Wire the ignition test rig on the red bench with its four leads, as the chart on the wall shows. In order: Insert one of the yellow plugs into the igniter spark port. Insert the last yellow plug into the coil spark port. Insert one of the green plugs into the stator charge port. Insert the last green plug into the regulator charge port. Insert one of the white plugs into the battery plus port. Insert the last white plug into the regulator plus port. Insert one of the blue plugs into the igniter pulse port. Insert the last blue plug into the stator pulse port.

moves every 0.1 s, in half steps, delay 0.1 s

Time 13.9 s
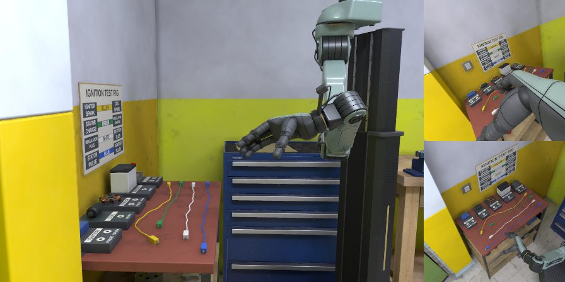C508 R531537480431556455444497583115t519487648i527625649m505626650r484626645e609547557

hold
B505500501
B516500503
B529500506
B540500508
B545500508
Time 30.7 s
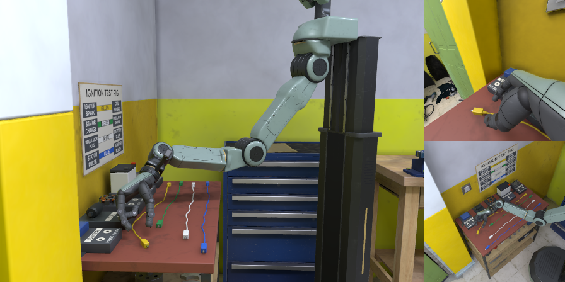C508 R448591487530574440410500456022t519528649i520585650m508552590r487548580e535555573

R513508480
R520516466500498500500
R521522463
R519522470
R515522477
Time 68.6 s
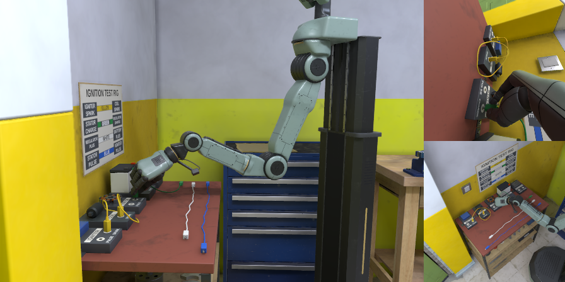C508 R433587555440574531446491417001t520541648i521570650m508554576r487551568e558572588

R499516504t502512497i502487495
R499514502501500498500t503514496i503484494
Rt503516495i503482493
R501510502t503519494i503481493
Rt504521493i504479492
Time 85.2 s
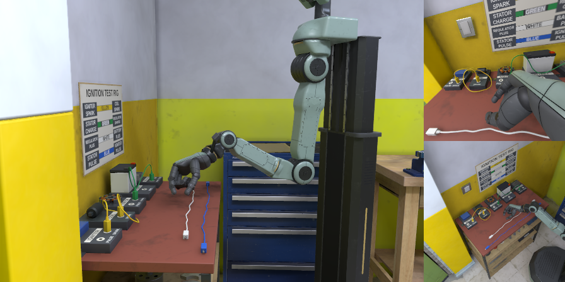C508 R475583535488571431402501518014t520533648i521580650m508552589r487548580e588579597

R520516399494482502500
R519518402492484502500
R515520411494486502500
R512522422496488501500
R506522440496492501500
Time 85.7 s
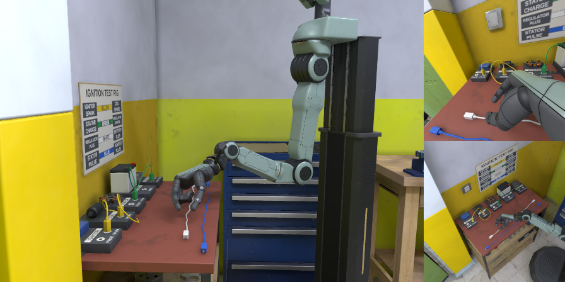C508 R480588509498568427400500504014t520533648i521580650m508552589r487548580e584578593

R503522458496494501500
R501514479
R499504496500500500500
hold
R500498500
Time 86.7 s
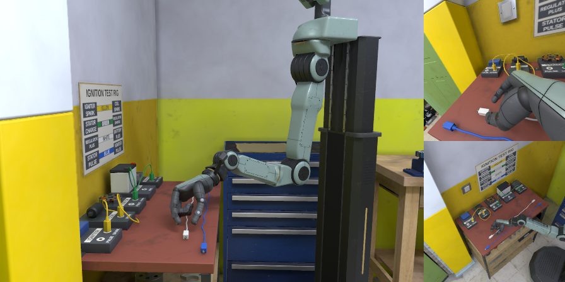C508 R481594497500567426400500500014t520533648i521580650m508552589r487548580e581578589

R498520471
R501518481
R502514491
R499510498
hold
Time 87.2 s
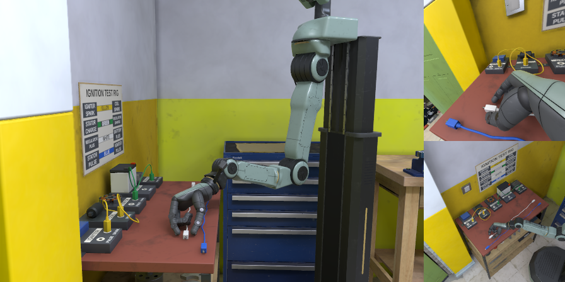C508 R480599492501567426400500499014t520533648i521580650m508552589r487548580e579577588

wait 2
R501500498t499502500i500496500
Rt499504500i500495500
Ri500495500
Rt499504500i500495500
Rt499504500i500495500
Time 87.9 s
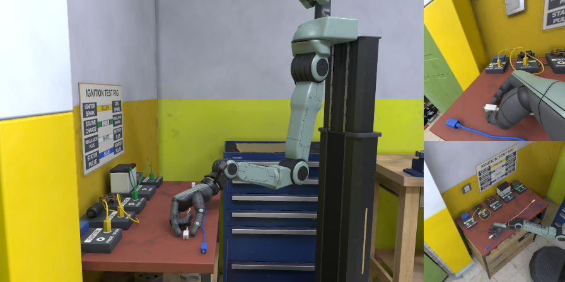C508 R481599492501567426400500499008t520536649i521575650m508552589r487548580e579577588

Ri501494500
Rt500504500i501494500
Rt499500500i500498500
Rt500509498i501491497m500500499r500500498
R500498500t501517494i503484493m500500496r500500496
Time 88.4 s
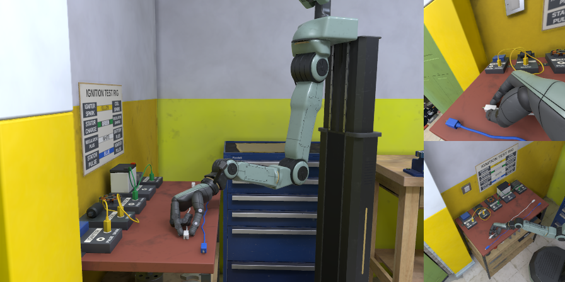C508 R481598492501567426400500499003t520538649i521570651m508552589r487548580e579577588

R498488501t501514495i502488495
R497476503502500501500t501510497i502492497m500500496r500500496
R496462509507498504500i501491497m500500496r500500497
R494454516510494508500m500500496r500500497
R485452529515490510500m500500496r500501497
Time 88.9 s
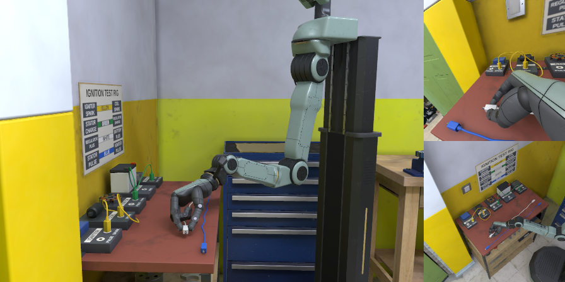C508 R480592493500570428400498497002t520540648i522569650m508553583r487548574e578577587

R480450541522488513500
R475454552527488515500t502510497i502490497m500500496r500501497
R471460560529486517500r500501497
R470466566529484517500t501509498i501491497m500500497r500501497
R471472568529484517500t501511497i501488496m500501498r500501498
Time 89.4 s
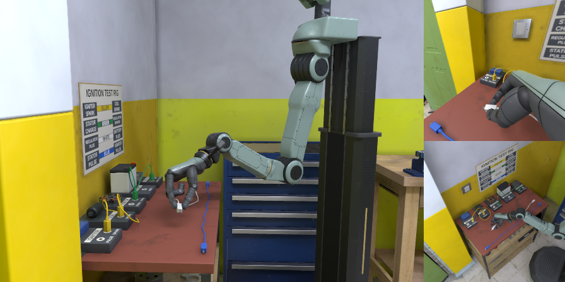C508 R473581508497584446402486484002t520540648i522569650m508553578r487550569e571575586

R469476569529486517500t501509498i501490497m500501498r500502499
R469482569529486517500t502511497i502488496
R467484569529486517500t502509497i502491497
R468486571529486517500t502511497i502490497
R470490571529484517500t501509497i501491497
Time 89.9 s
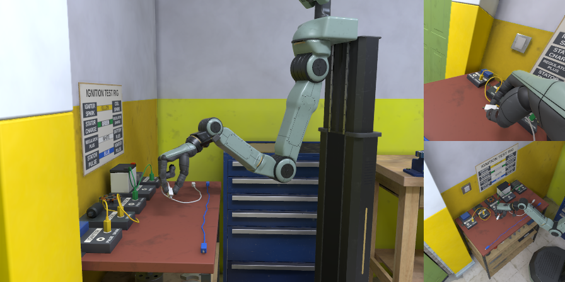C508 R464575528488595470409477465002t520540648i522569650m508554576r487552568e565574588

R470492571529484517500t501512497i501489496
R468494571530486519500t501510497i501490496
R470496571530486519500t502513497i502488496
R470498571529486517500t502515495i502486495
R470500571529486517500t502513496i502487496
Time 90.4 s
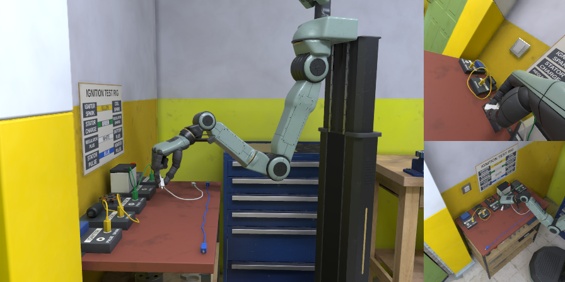C508 R454574549473596494420475445002t520540648i522569650m508554576r487552568e561573591

R470504571529486517500t502510497i502490497r500500499
R470506571530486519500t502512497i502487496
R468506571530486519500t502514496i503485495
R468508571529486517500t502517494i503482493
R468512571529486517500t501510497i501489496
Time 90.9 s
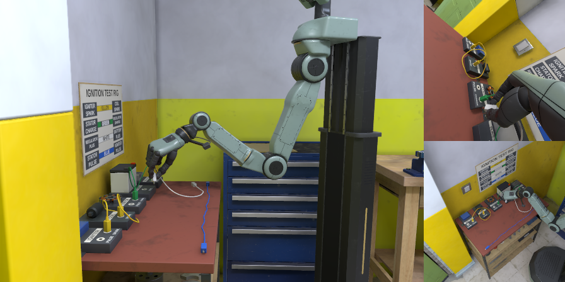C508 R445575570457589516433480428002t520541648i522569650m508554576r487552567e559573595

R469518569529486517500t502512496i502487495
R471524562525488516500t502515496i502486495
R475528552521490515500t503517495i503483494
R481530536515492510500t502515495i502485494
R489528520510496506500t502513496i502487495
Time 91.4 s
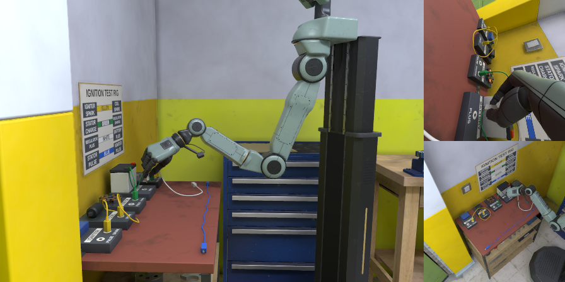C508 R436581587442576529445489417002t521541648i522569650m508554576r487552567e561573599

R496516507t501510497i501490496
Rt501509497i501491497
R500500500
R500500500
hold
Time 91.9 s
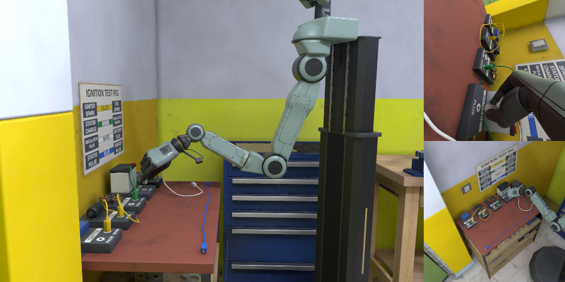C508 R435584589440574531446491417002t520540648i522569650m508554576r487552567e562573599

R499508498502500499500
R499516496503498497500
R499516498
R498510501502500499500
R501512502
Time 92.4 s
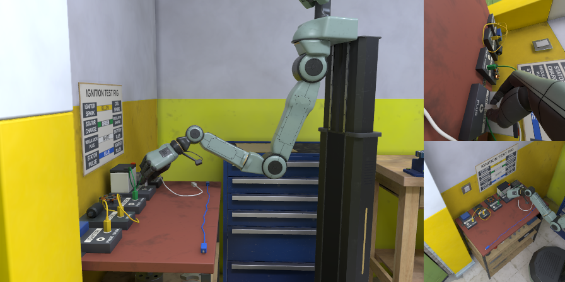C508 R434586589441574531446493416002t520540648i522569650m508554576r487552567e562573599

R501512502
R501514502
R499516504t502511497i502488496
R499514504t503513496i502486495
Rt503515495i503484494
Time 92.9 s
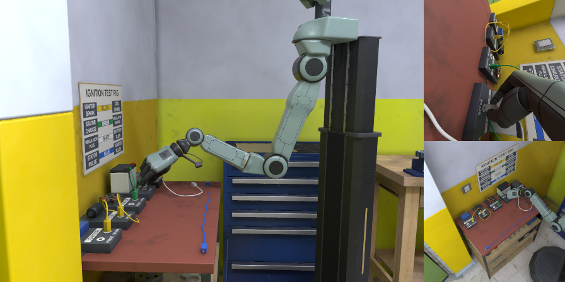C508 R434588589441574532446493416002t520541648i522569650m508554576r487552567e562574599

Rt503517494i503482493
Rt504519494i504480492
Rt504520494i504479492
hold
R501516504499500498500i503478491
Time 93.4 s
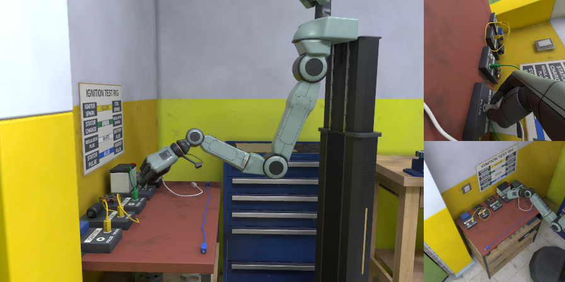C508 R434588589440574532446493416001t520542648i523569650m508554576r487552567e562574599

R502522506498500501500
R502526508498500501500
R502530508498500499500
R502534508498502499500
R503538510497502497500t503519493
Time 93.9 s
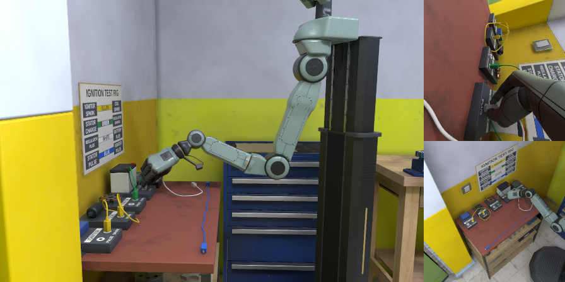C508 R435589589438573530447489416000t519542648i522570650m508554576r487552567e565574599

R500532508499500496500
hold
R502528508
hold
R502526508
R502514508
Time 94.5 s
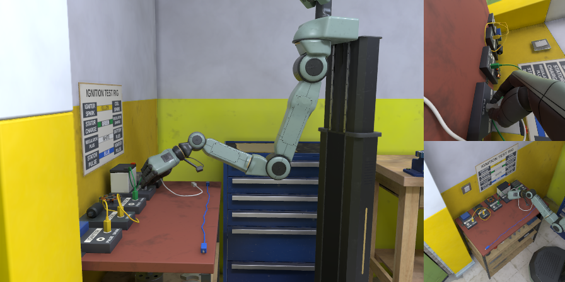C508 R435590590438573529447487416000t517545647i522572650m508554576r487552567e565575600

R502504508
R502502508
hold
hold
hold
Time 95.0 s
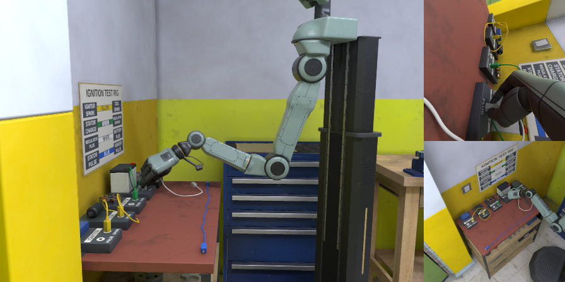C508 R434590590439574529446488416000t519544647i523572650m508554576r487552567e565574600

R501506504
R501504502
R501500502t502518494
R501498502
hold
hold
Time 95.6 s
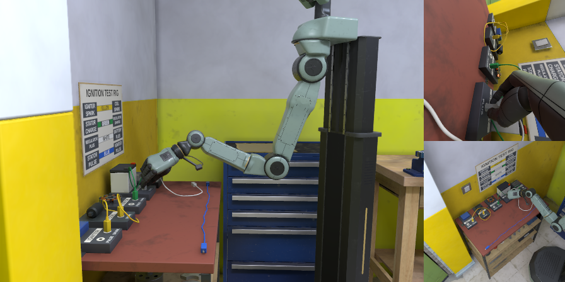C508 R434590590439574529446489416000t519543648i523571650m508554576r487552567e564574600

R503502503t501510497i501488496
R503504503t500500499i500499500
Rt500499500i500501500
R501504502
Rt500499500i500500499
R502500499
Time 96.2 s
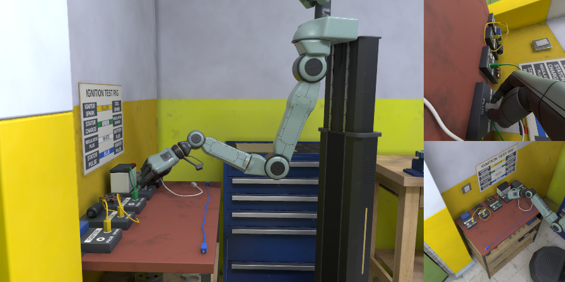C508 R434590590439574529446489417003t518542648i522574651m508554576r487552567e564574600

R512488497t501495500i500504499m500500501r500500501
R525474491t501493501i499506500m500499506r500498505
R538458488502506501500i498506500m500498509r500496508
R551452490504512501500t500496501i498502500m500498509r500497508
R568456506507518502500m500500503r500499507
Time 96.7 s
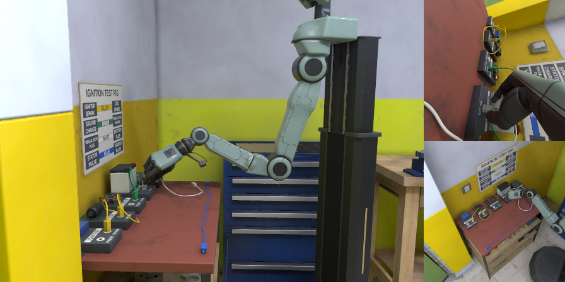C508 R441583588440573532444490418012t519535648i521580650m508552583r487549573e570576598

R578464528511524501500m500500503r500500505
R581478546513528503500m500500503
R580490557513528503500
R578502564513530503500m500501502
R575512569513530503500m499501502
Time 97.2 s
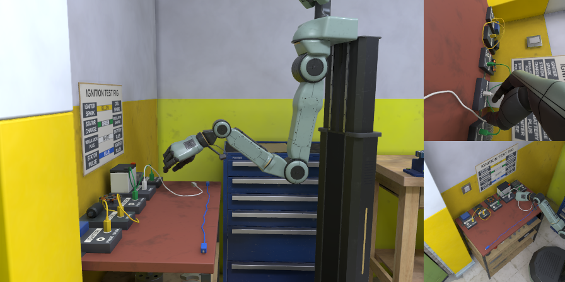C508 R463576600448568552426495433013t519534649i520580650m508551588r487548579e589579599

R569522570513530503500
R563532570513528503500
R548544563513526503500
R535552553511524501500
R520552534508516500500
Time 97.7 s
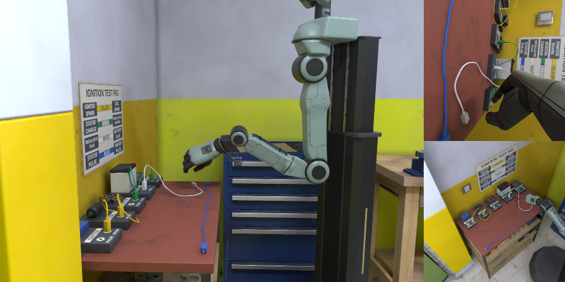C508 R480584619462560571411499454013t519534649i520580650m508552589r487548579e608578600

R507546519504510501500
R502528508
R501508502
hold
hold
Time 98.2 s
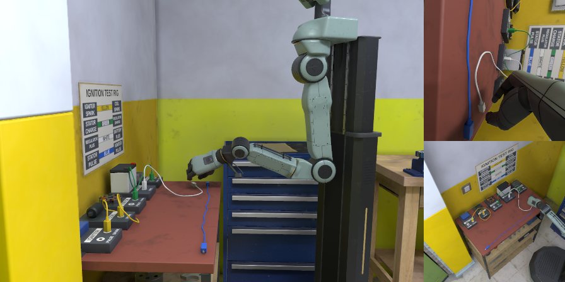C508 R482592623467558575409500459013t519534649i520580650m508552589r487548579e610578600

R495516505
R492530508
R492530508
R495524505
R497518503
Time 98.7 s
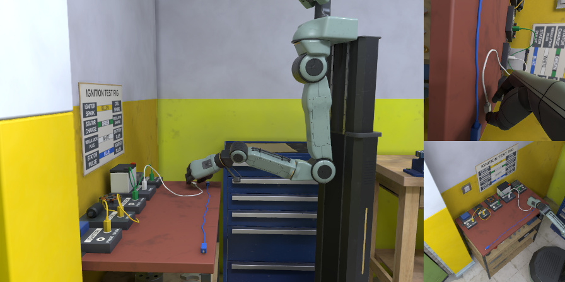C508 R480598625467558575409500460013t519534649i520580650m508552589r487548579e610578599

R499512502
R501506502
hold
Ri500499500
hold
Rt500502500
Rt501505500i501495500
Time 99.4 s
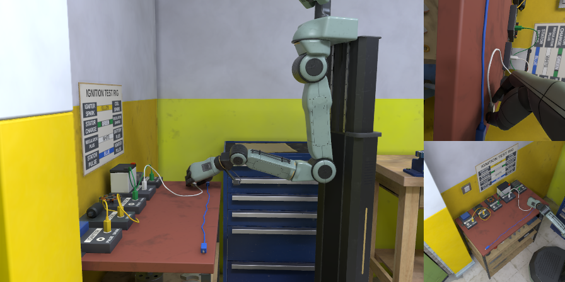C508 R480599625467558575409500459013t519534649i520580650m508552589r487548579e611578599

R499502502
Rt501505500i501494500
Rt500505500i501494500
Rt500505500i501493500
Rt500505500i501492500
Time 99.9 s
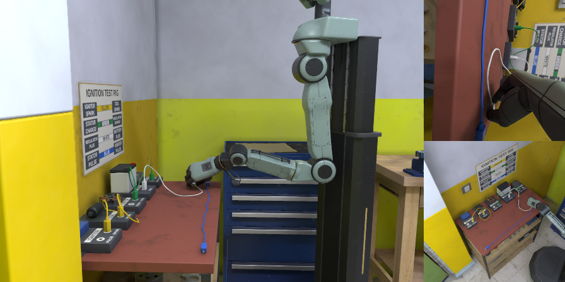C508 R480599625466557575409499459004t520541649i521576651m507552589r487548579e610578599

Rt500505500i501491499
Rt500501499i501494498
Rt501509497i502487496m500500498r500500499
R501502502t502518493i504479492m501500496r500500496
R500492500t502523491i504475490
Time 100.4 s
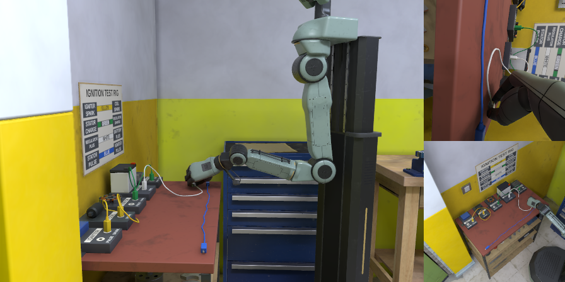C508 R480599625466557575409499459000t520543649i521572651m508553588r487549578e610578599

R500478500498502499500m500500496r500500496
R494462502488506501500t502519493i504479492m500500496r500500497
R491456505480512503500t501512496i502486495m500500496r500500497
R487456506474516505500t501510497i502488496m500500496r500501497
R486458508470518504500m500500496r500501497
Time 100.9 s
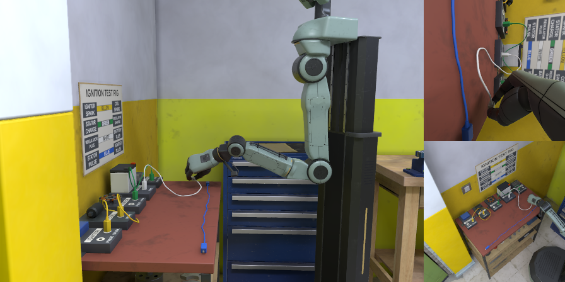C508 R478589626472569567405491469000t519543648i521572650m508553581r487549572e604579599

R482462509468518505500i502488497m500500496r500501497
R478464510468518505500m500500497r500501497
R476466511468518505500m500501497
R472468512471518506500
R470474512471518506500r500501499
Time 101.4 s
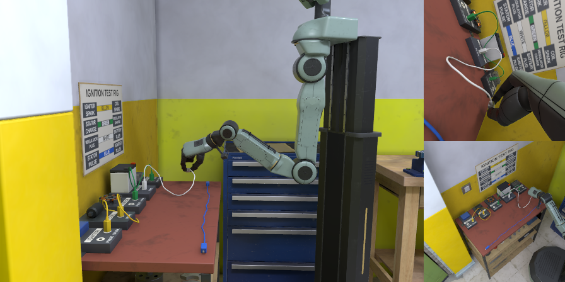C508 R473581628478584550403481488001t519543648i521572651m508554576r487550568e589579600

R469476515468518505500
R467478515468518505500
R467482515468518505500
R467486515471518506500
R465488516471518506500
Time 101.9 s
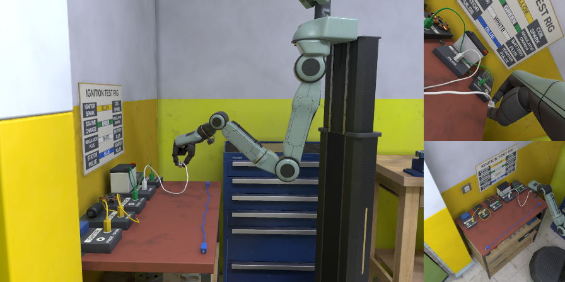C508 R464576631480595526403477512001t519543648i521572651m508554576r487551568e574577603

R465490516469518507500
R465494516468518505500
R465496516468518505500
R463496516471518506500
R465500516471518506500t502511497
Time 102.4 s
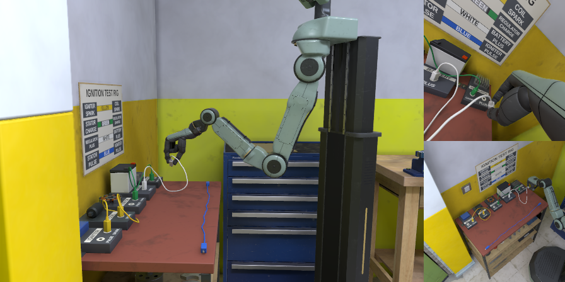C508 R453575634478598499409480535001t519543648i521572651m508554576r487551568e563574608

R465502516469518507500
R465504516469518507500
R467508515469518507500
R468512513471518506500t502511497
R468516513471518506500
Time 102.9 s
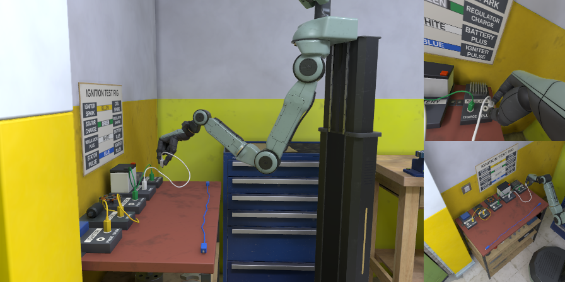C508 R443577637471592475417489555001t520543649i521572651m508554576r487551568e558571613

R470520512469518507500t503513496i502486495
R474526511471518506500t503516495i503484494
R480530510476514504500t503518494i503482493
R485530506482510503500t503520493i503480493
R492518502t502518494i502482494
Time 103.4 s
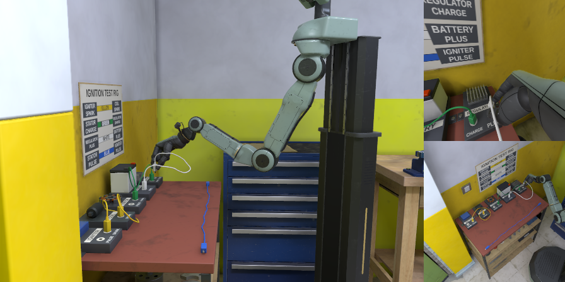C508 R436583639463582457426502567000t520543649i522571650m508554576r487551568e556570615

R498506501t502516495i502484495
Rt502513496i502486496
R502500499500502500500t502510497i502488496
hold
hold
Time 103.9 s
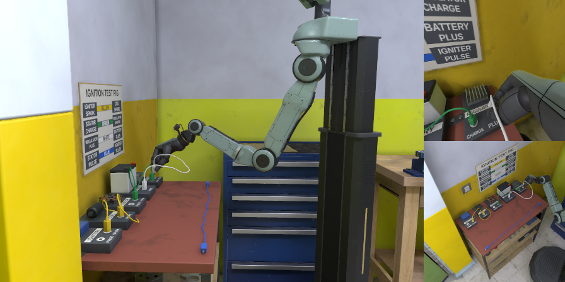C508 R436584639462582457427503568001t520543649i521572651m508554576r487551568e557570615

hold
hold
R502508499
R501516498501500502500
R499516498
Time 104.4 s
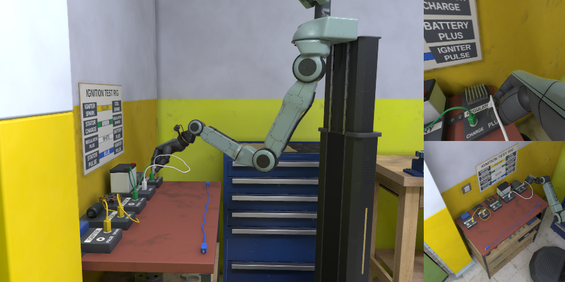C508 R436586639462582457427502568001t520543649i521572651m508554576r487551568e558571615

R500512500
R500512500
R500512500
R501514498t501512496
R499516498t501515495i502486495
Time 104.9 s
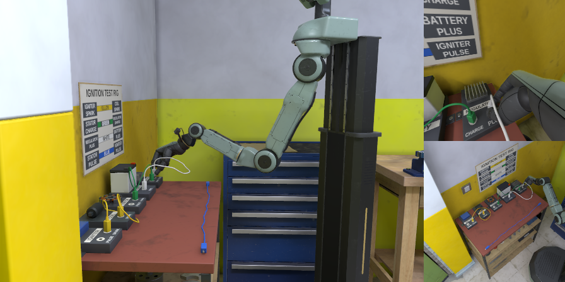C508 R436588639461581457427501568001t521543649i521571650m508554576r487551568e558571614

R499514498t501517494i503483494
R499512498t501518494i503481494
Rt501520493i504478493
Rt501522492i504476491
R499512496t501525490i504474489
